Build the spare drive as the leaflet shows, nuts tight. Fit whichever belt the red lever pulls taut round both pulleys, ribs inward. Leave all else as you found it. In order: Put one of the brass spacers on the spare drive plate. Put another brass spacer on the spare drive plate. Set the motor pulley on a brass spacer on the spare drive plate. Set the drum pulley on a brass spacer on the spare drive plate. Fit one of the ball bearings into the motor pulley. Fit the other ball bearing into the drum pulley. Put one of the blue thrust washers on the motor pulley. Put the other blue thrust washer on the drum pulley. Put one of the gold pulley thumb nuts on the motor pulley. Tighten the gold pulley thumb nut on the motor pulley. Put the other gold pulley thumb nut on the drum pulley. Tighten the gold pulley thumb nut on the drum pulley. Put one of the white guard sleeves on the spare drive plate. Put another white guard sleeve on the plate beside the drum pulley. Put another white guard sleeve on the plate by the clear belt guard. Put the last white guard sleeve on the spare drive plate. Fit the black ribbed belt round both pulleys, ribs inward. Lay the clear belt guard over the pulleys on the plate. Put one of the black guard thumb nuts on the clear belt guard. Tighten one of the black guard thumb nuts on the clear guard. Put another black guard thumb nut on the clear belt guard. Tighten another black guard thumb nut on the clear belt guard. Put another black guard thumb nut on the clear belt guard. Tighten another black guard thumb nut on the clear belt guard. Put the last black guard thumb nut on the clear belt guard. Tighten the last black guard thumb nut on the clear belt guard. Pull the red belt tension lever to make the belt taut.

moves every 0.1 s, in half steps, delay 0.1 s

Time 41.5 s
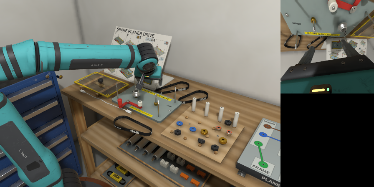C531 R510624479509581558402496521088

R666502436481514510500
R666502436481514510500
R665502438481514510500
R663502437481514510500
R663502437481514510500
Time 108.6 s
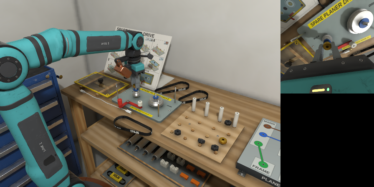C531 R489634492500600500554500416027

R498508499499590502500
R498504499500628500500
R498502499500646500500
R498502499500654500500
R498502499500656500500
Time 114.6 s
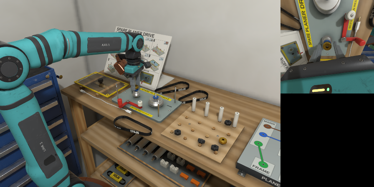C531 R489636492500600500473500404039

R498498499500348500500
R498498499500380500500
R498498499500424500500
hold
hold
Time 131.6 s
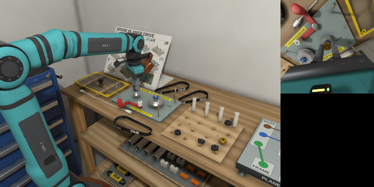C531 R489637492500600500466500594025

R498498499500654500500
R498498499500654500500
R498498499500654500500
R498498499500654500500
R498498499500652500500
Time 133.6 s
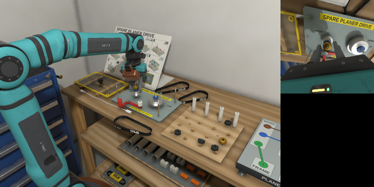C531 R489637492500600500599500484039

R498498499500356500500
R498498499500350500500
R498498499500348500500
R499498497500346500500
R499498497500346500500
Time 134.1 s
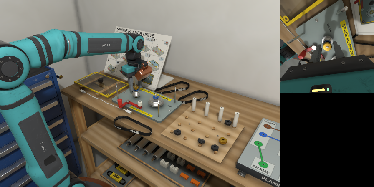C531 R489637492500600500567500574039

R499496497500346500500
R498496499500348500500
R498496499500348500500
R498498499500348500500
R498498499500346500500
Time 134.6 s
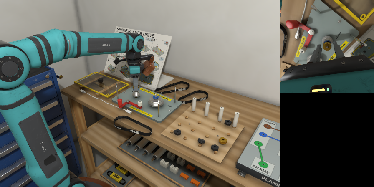C531 R489637492500600499481501598039

R498498499500346500500
R498498499500348500500
R499498497502348501500
R499498497502348501500
R499498497500348500500
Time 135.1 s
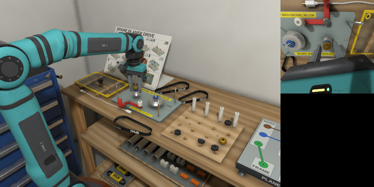C531 R489637492500600500406500535039

R498498499500346500500
R498498499500346500500
R500498500500354500500
R500498500500394500500
R498498499500438500500
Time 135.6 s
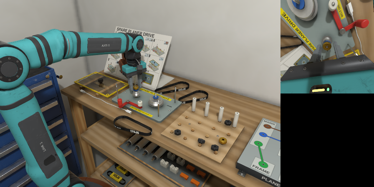C531 R489637492500600500425500434039

R498498499
hold
hold
hold
R499498497500504500461
R499498497500514500500
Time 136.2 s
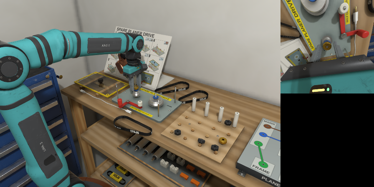C531 R489637492500600500433500426039

R499498497500552500500
R499498497500592500500
R499498497500626500500
R499498497500642500500
R499498497500648500500
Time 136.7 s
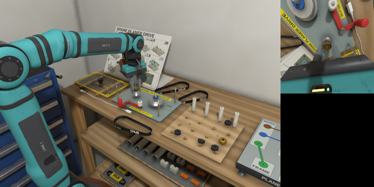C531 R489637493500600500411500455027

R498498499500650500500
R498498499500650500500
R497498498500652500500
R497498498500650500500
R497498498500650500500
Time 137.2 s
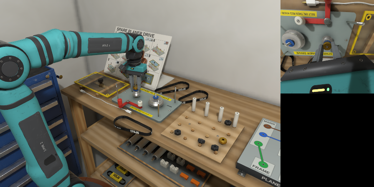C531 R489637493500600500420500559027

R497498498500648500500
R497498498500650500500
R497498498500650500500
R497498498500650500500
R497498498500648500500
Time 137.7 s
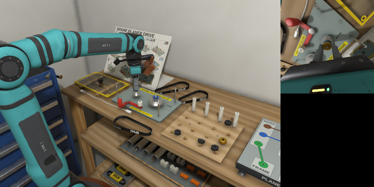C531 R489637492500600500497500600027

R497498498500648500500
R498498499500650500500
R498498499500630500500
R499498497500588500500
hold
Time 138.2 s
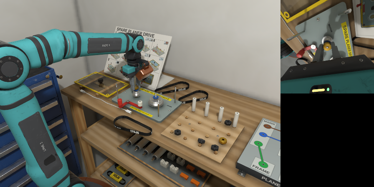C531 R489637493500600500581500558025

hold
hold
hold
hold
R498498499500546500500
R498498499500582500500
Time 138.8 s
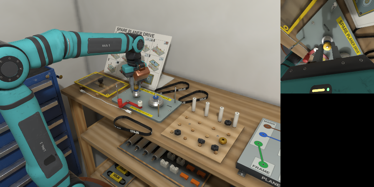C531 R489637492500600500591500541026

R498498499500584500500
hold
R498498499500524500500
hold
hold
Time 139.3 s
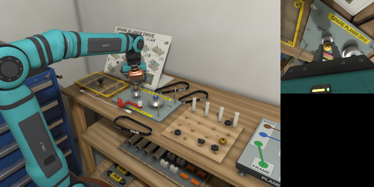C531 R489637492500600500600500504027

hold
R498494499500500500515
R498486499
R499462497
R502440492500496500500
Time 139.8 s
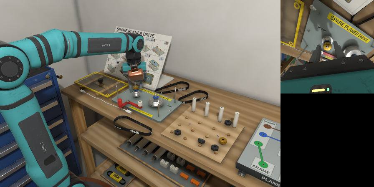C531 R489636493500600500600500503042

R516434479500484500500
R535444460500470500500
R557466436500452500500
R577482415500436500500
R587492400500424500500
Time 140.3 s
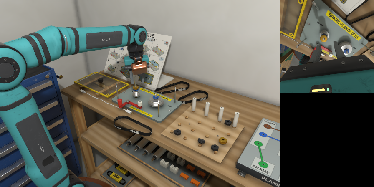C531 R495626486500600500598500519042

R594496393498418499500
R598498390498416499500
R599498388499414497500
R599498388499414497500
R600498387499414497500
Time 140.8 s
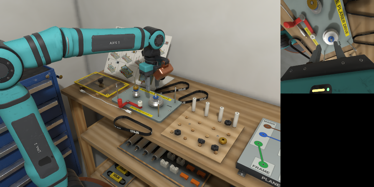C531 R511626468499600500578500563042

R599498388498416499500
R599498388498416499500
R599498388498416499500
R599500388498414499500
R599498388499414497500
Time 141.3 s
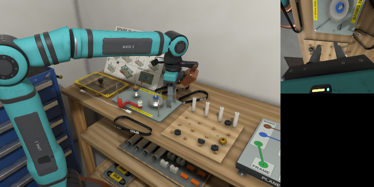C531 R533626445499600500526500597042

R599498388499414497500
R599498388499414497500
R599498388498414499500
R599498388498414499500
R598498390498416499500
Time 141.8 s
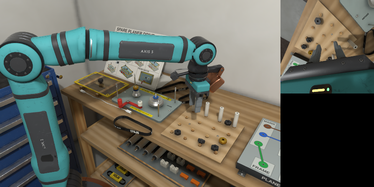C531 R550626426500600500474500597042

R592500396500420500500
R582510406500428500500
R562536427500444500500
R542564448498462499500
R521576471498478499500
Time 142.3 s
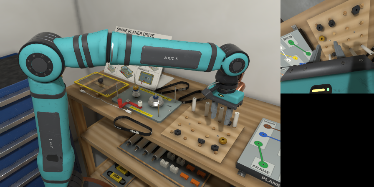C531 R569628406499600501428499569042

R508568486
R502544497
R498522499
hold
hold
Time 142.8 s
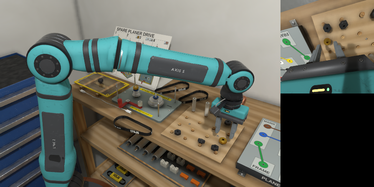C531 R571639404500600500423500564042

hold
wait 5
R498514499
R498528499
R498542499
R498542499
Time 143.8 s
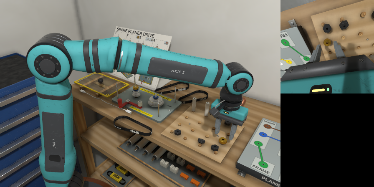C531 R571642404500600500423500564042

R496530500
hold
hold
hold
R498498499
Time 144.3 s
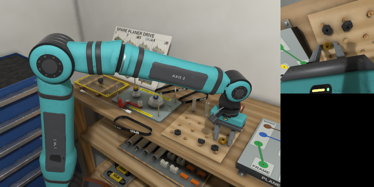C531 R571647404500600500423500564042

hold
R498498499501502498460
R498498499501502498460
R498496499500500500461
R498496499500500500500
hold
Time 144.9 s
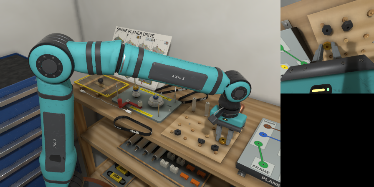C531 R571647404500600500424500565027

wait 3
R496480500
R496456500
R493414505500494500500
R486382513500486500500
R469374533500464500500
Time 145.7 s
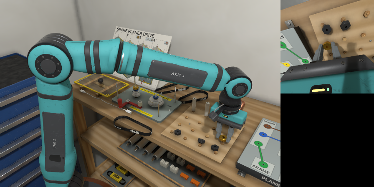C531 R571640404500600500423500564027

R450390554500440500500
R434426575500418500500
R424458588500406500500
R421484593500400500500
R417494596500396500500
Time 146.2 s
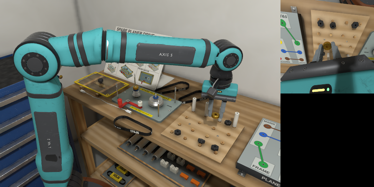C531 R562624414501600500405501531027

R416496595500396500500
R416498595502396501500
R416498595501396503500
R417498596501396503500
R417498596500396500500
